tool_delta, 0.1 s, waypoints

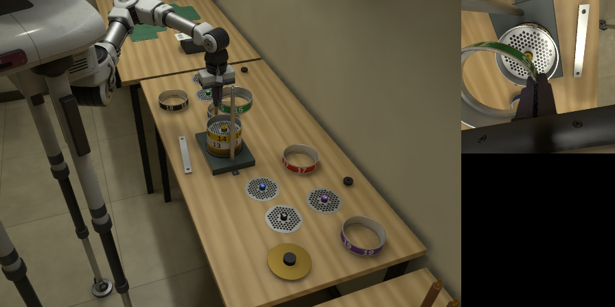R -43 808 1223, 0 100 0, -94 0 -35, 2. Base. Camera 1034, 0 65 76, 100 0 0

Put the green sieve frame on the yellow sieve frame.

R503530534500501497498 B501500500
